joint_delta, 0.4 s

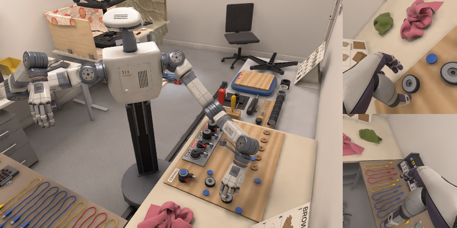R joints 26 86 18 130 91 -98 39, 379 -364 417, 0 0 -100, 100 0 0, 96, tips 15 -12 123, 21 106 124, 4 106 125, -13 107 122, -28 104 102. L joints 45 25 -17 58 60 -77 -55, 674 283 67, 1 0 -100, -59 81 0, 59, tips 15 -10 124, 24 -84 125, 6 -84 125, -10 -40 66, -21 -39 59. Torso joints 729. Base. Camera 1268 -71 959, -80 17 -58, 25 97 -5

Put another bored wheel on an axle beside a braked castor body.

R500499501500500499500500 L490486501452501536465501t500500500i500500500m500500500l500500500 B500500500
